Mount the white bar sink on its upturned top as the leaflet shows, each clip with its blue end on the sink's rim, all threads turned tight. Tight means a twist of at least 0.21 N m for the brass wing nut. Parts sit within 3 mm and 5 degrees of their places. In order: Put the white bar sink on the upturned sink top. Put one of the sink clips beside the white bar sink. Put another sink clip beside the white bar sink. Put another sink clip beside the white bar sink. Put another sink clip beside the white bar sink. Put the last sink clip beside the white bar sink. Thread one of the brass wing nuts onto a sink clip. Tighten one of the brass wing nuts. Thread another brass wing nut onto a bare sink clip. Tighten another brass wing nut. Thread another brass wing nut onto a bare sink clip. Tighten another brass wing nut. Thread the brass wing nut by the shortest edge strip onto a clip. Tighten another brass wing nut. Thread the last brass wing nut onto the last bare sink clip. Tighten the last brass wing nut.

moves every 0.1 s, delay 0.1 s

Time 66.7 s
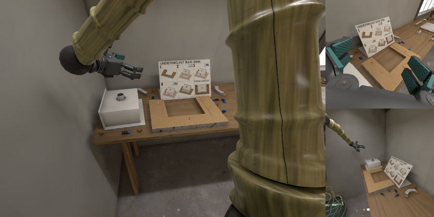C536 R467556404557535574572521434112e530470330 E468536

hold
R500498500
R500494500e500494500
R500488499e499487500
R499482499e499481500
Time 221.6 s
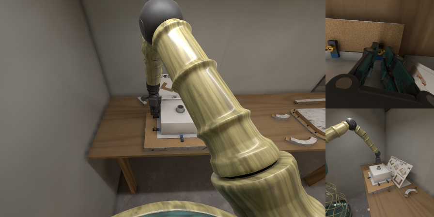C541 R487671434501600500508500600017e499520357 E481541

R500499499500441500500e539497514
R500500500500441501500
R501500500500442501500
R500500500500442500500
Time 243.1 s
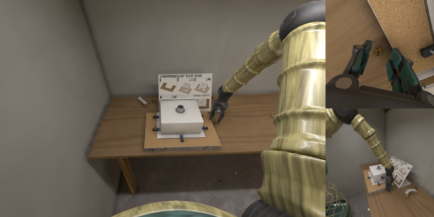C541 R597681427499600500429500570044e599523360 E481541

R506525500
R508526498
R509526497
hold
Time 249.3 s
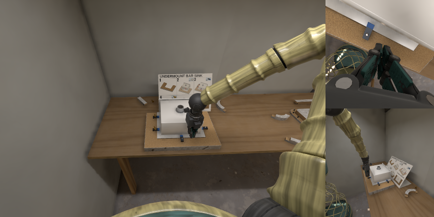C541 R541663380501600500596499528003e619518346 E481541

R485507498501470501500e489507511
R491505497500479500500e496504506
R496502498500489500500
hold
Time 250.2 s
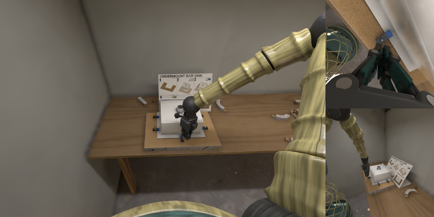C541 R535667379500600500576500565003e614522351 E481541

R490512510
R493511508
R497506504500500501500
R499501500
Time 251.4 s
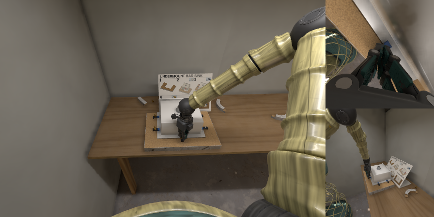C541 R531673383501600500577500564003e607525357 E481541

R500503499
R499503500
R499503500
hold
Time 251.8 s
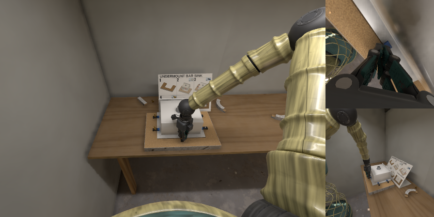C541 R531674384501600500577500564003e606526358 E481541

hold
R499503500500521500500e500501501
R499502500500542500500
R499502500500550500500e494496501
R499502500500551500500
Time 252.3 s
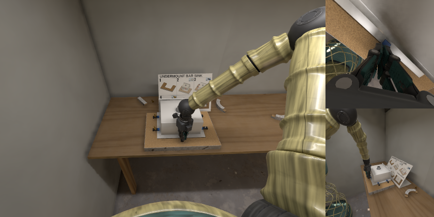C541 R531674384501600500593500538003e605525358 E481541

R499502500500551500500e492495502
R500502500500552500500
R500502500500552500500e490494501
R500502500500551500500e490494501
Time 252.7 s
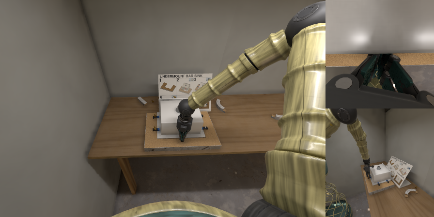C541 R531674383500600499593500463003e602522358 E481541

R500502500500551500500e488493502
R500502500500553500500
R500502499500554500500e483490501
R500502499499554500500
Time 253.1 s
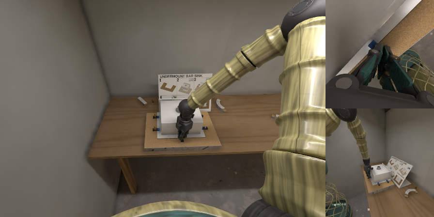C541 R531674384499600500540500408003e596518359 E481541

R500502499499553500500e481489501
R500502499499553500500
R500502499499554500500e474488501
R500502499500555500500e470487501
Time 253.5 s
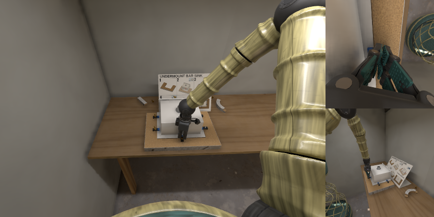C541 R531674384499600500462499407003e588513359 E481541

R500502498500556500500
R500502498499557500500
R500502498499557500500e458487499
R500502498499556500500
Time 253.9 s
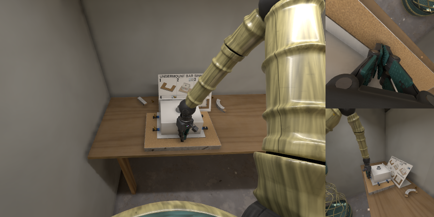C541 R531674384499600500406499466003e573506358 E481541

R500502498499556500500
R500502498499556499500e461492498
R499502498499556499500
R499502498499557500500
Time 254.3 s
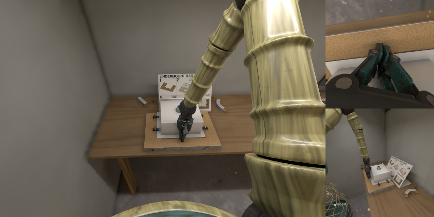C541 R532674384499600501412499548003e556501357 E481541

R499502498499557501500
R499502498500556501500
R499502498500556500500
R499502499499556500500e483502500
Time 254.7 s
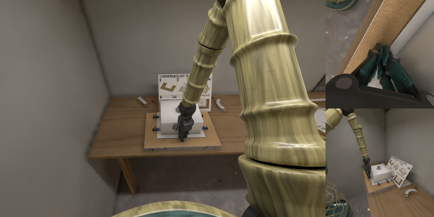C541 R532674384500600501478499598003e543500356 E481541

R499502499499556500500
R499502499500557500500
R499502499500554500500
R499502499500535500500
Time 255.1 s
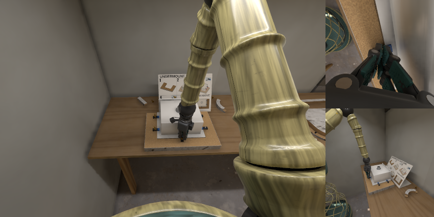C541 R532674384500600500558500581003e535499355 E481541

R499502500500514500500
hold
hold
R499502500500500500511
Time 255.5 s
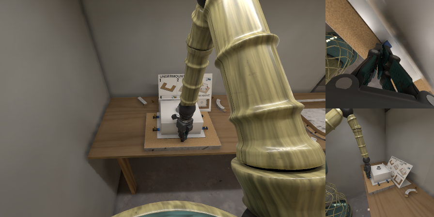C541 R532674384501600500581500559003e532500355 E481541

hold
hold
hold
R500496499
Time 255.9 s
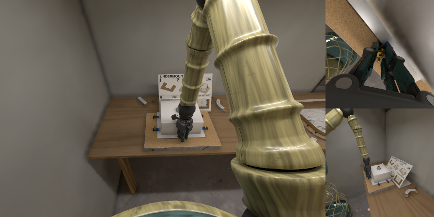C541 R531675383501600500581500559017e532500355 E481541

R500488500
R499485500500489500500e508488492
R499491500500465500500e516493497
R500498500500447500500e520499502
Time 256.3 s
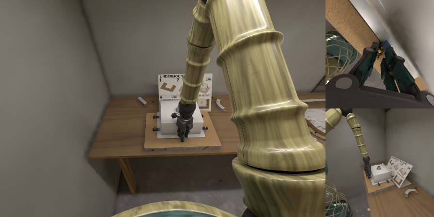C541 R531671384500600500577500564017e534497352 E481541

R500501500500442500500
R500500500500442500500
R500499499500442500500
R499499499500441500500e528503503
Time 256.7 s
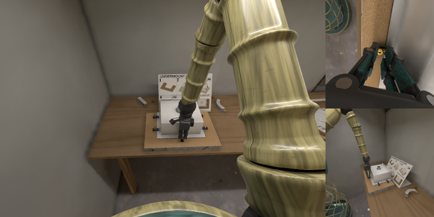C541 R531671384500600500503500600017e542497353 E481541

R499500500500441500500
R501501501500442500500
R500500500500442500500e537507504
R500500499500442500500
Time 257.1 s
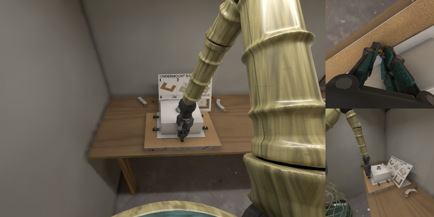C541 R531670384500600500424500565017e554498354 E481541

R500500500500441500500e545512504
R500500500500441500500
R500500500500442500500e546519503
R499500500500443500500
